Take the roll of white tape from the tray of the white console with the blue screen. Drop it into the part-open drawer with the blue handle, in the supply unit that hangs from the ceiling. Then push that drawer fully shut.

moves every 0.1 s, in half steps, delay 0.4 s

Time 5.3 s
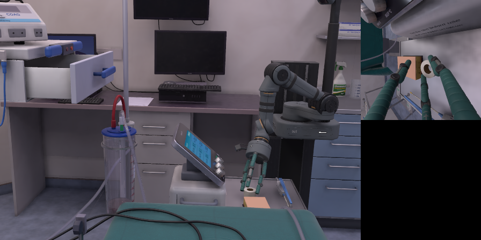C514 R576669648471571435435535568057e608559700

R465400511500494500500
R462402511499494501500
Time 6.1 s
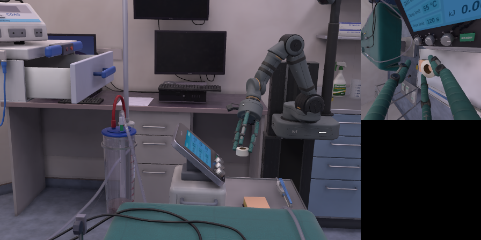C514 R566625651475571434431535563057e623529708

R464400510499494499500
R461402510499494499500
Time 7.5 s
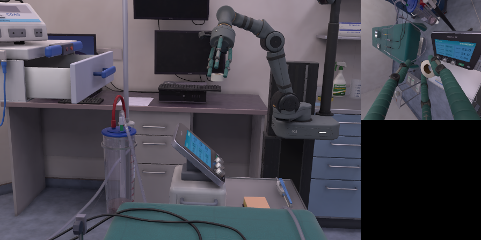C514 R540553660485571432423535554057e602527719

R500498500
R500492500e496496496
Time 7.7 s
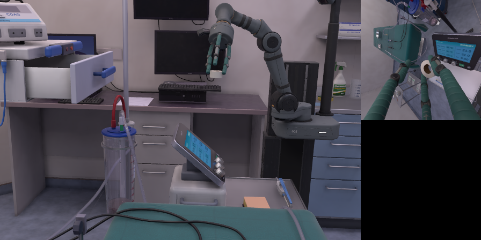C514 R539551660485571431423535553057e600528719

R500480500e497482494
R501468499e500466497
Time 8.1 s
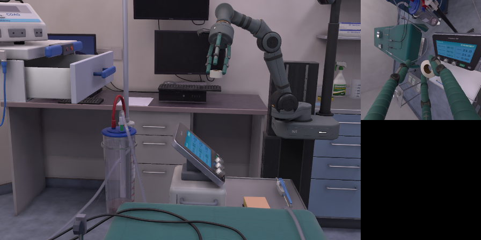C514 R539550660485571431423536553057e600528719

R499452501e490462502
R500460500e497462500
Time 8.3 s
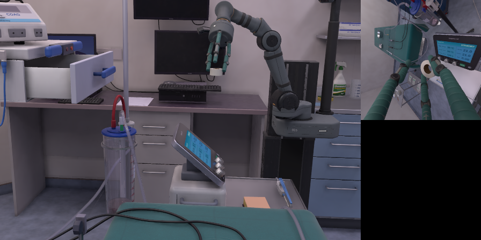C514 R539547660485571431423536553057e600526719

R501464499e500460500
R501462499e500460500
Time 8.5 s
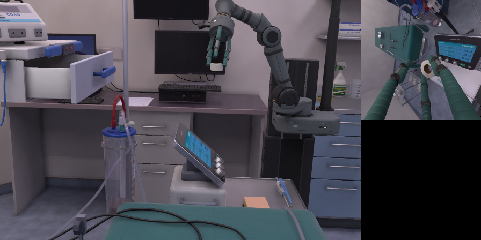C514 R539542660485571431423535553057e599522719

R500460500e499462499
R500464500e501462499
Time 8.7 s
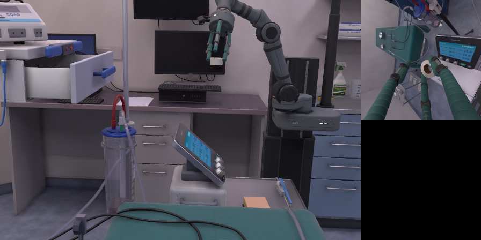C514 R539537660485571431423535553057e598517719

R500464500e500462500
R500464500e500460500
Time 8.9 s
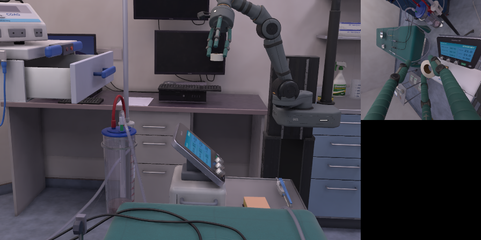C514 R539532660485571431423536553057e599511719

R500462500e500460500
R500462500e500460500
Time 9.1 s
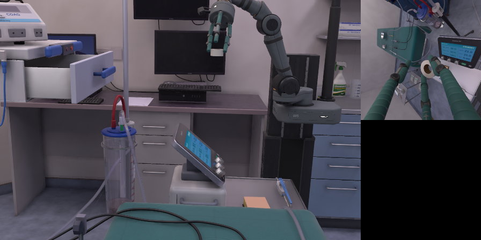C514 R539528660485571431423535553057e598509719

R500468500e504460498
R500480500e510464498
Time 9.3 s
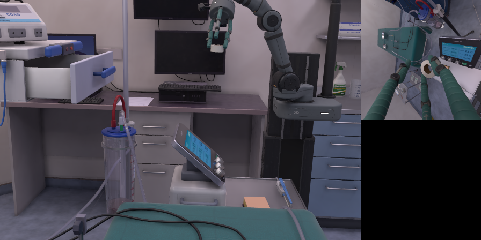C514 R539524660485571431423536553057e599505719

hold
hold
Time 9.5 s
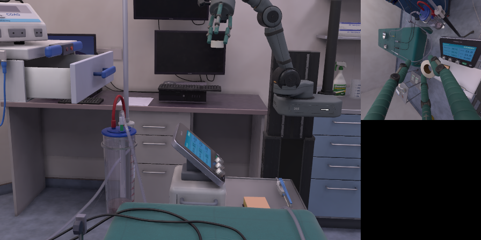C514 R539519660485571431423536553057e599498719

hold
hold
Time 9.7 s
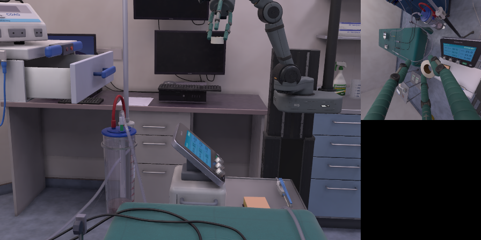C514 R539517660485570431423536553057e599496719

hold
B500497500
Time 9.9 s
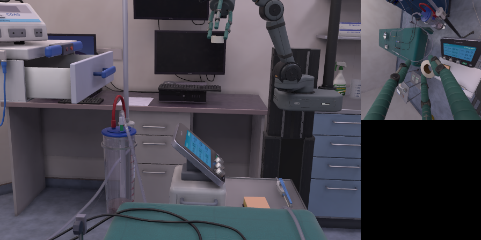C514 R539517660485571431423536553057e600494719

B500490500
B500481500
B500471500
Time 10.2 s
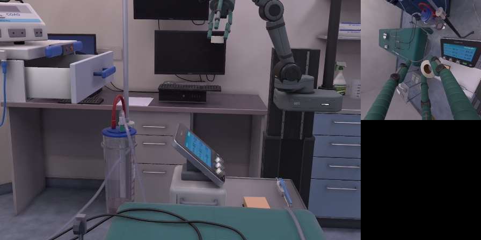C514 R539517660485571431423536553057e600494719

B500463500
B500455500
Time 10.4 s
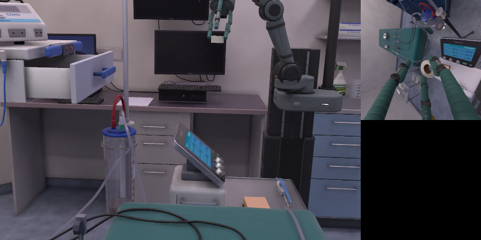C514 R538516660485571431423535553057e598494719

B500449501
B500443501
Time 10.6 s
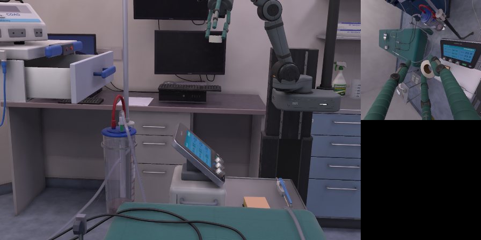C514 R535516660485571431423535553057e596494719

B500439500
B500436500
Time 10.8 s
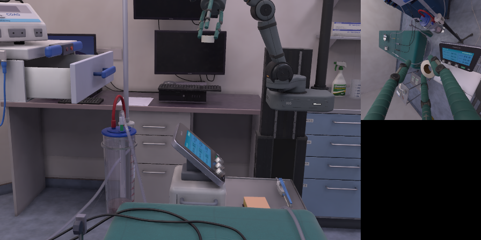C514 R527516661485571431423535553057e588494720

B500433501
B500432501
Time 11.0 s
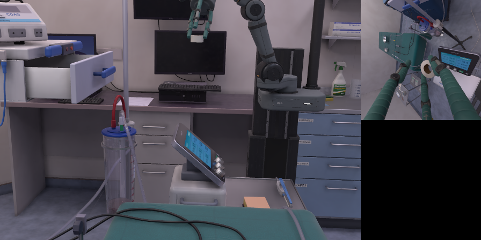C514 R516516661485571431423535553057e577494720

B500433500
B500434500
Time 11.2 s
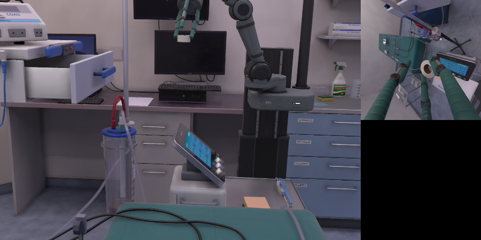C514 R499516663485571431423535553057e556494722

B500436500
B500440501
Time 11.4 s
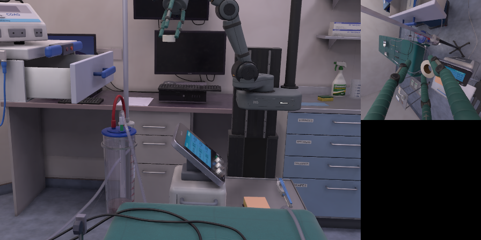C514 R488516663485571431423536553057e549494722

B500446501
B500452500
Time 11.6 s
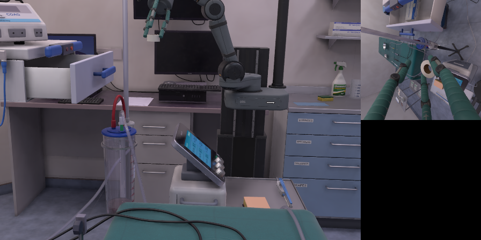C514 R472517664485571431423536553057e534494723

B500459500
B500467500
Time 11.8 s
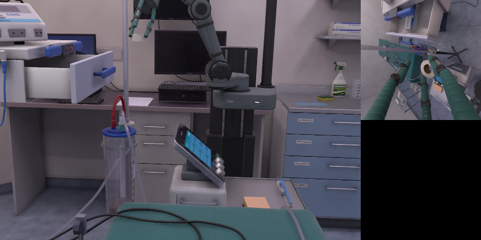C514 R458517665485571431423536553057e519494724

B500475500
B500484500
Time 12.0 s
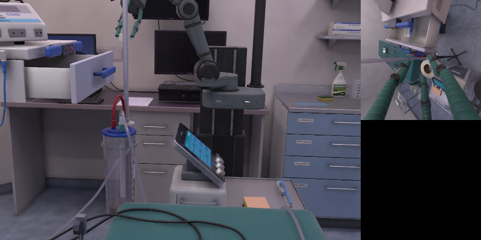C514 R445517666486571431423536552057e507494725

B500493500
hold
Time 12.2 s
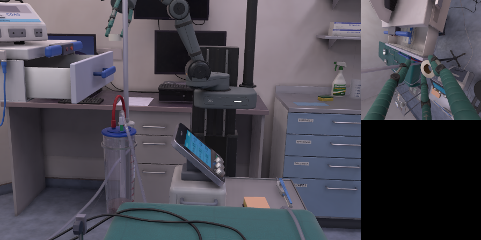C514 R434517666486571431423536552057e494494726

hold
hold
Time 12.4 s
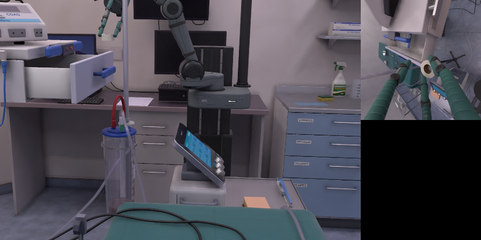C514 R429517667486571431423536552057e490494726

hold
R495502490
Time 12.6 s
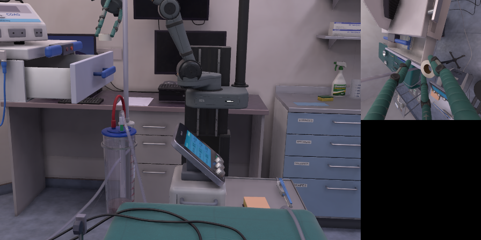C514 R428517667486571431423536552057e489494726

R496502478
R493504458
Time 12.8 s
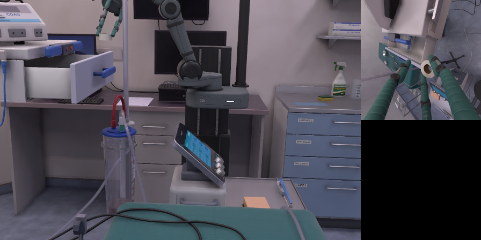C514 R429516667485571431423535552057e490494726

R486508441
R483510427
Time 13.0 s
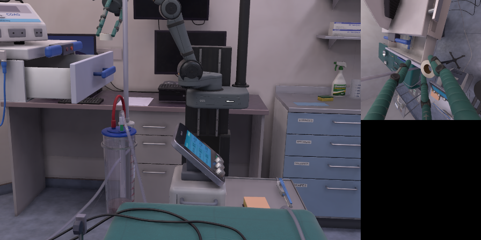C514 R429517667485571431423536553057e489494726

R481510423
R481510426
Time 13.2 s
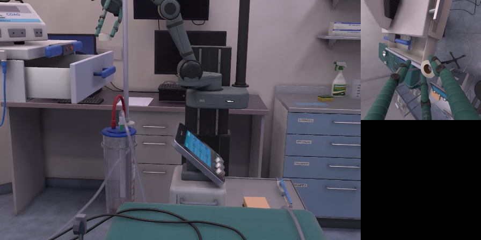C514 R428517665486571431423536552057e489494725

R484510431499498501500
R486514444
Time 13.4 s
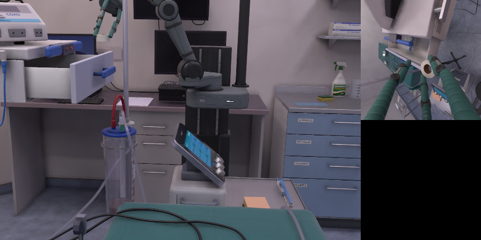C514 R427518658486571431423535553057e486496722

R490520458
R497520470
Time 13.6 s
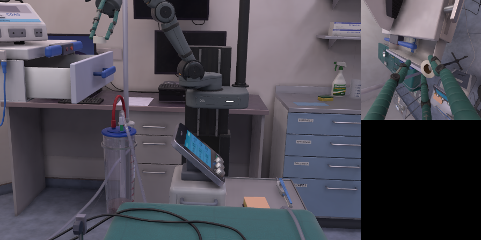C514 R425519650486571431423535553057e482499717

R501518482
R500514489
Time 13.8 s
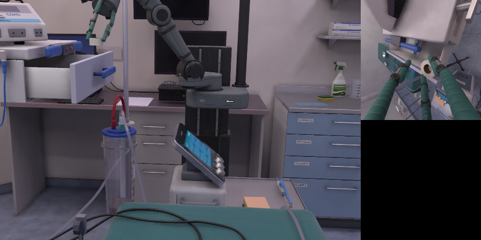C514 R424520642486572431422535552057e477502713

R497510494500500500513
hold
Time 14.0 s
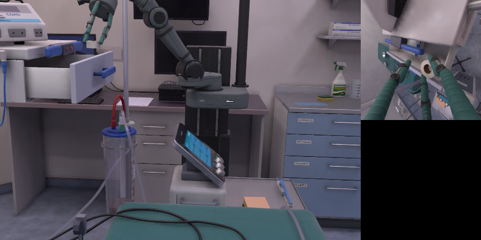C514 R422523637487571431422535552057e475504710

hold
hold
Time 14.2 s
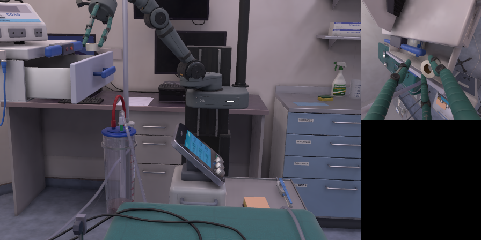C514 R423525635486571431422535552057e477504708

hold
hold
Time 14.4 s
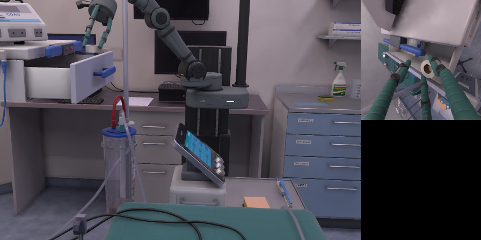C514 R422526634486571431422535552057e477505708

hold
hold
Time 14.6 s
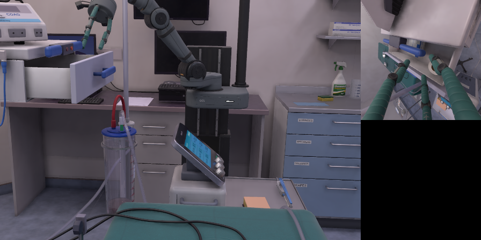C514 R422526634487571431422536552068e477505708

R506494508500500503500
R512486519500500506491
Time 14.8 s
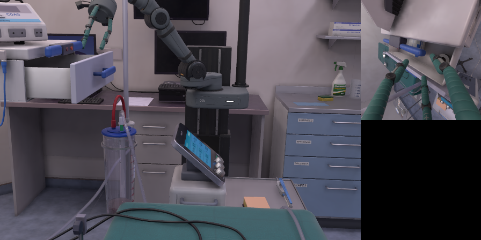C514 R422526634486571431422535552070e477505708

R525472534503500508500
R539464547505498513479
R557476542508496518500
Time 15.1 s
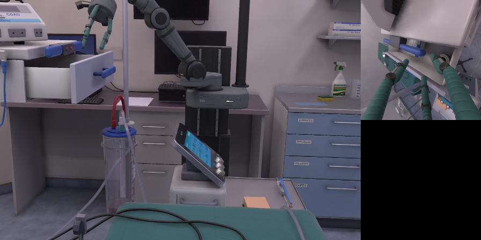C514 R422526634486571431422535552070e478504709

R572494528511496521479
R581512512512496522500
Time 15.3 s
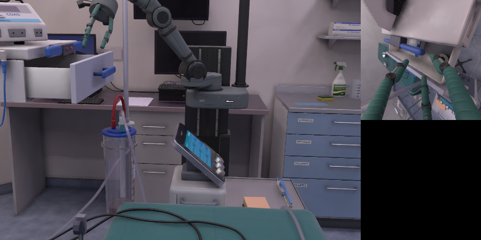C514 R423525636485571431421534552070e480503709

R577526502514496521478
R564538496515496519500
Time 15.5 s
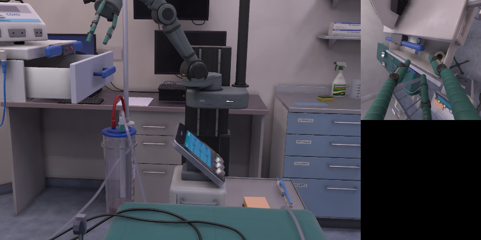C514 R427521641482571432419529552056e487499712

R548548492513496518481
R529562486512496516500
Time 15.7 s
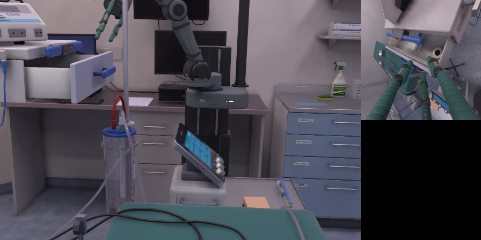C514 R435520645477571433417521551045e499495714

R512574481512496516481
R485574481512498514500
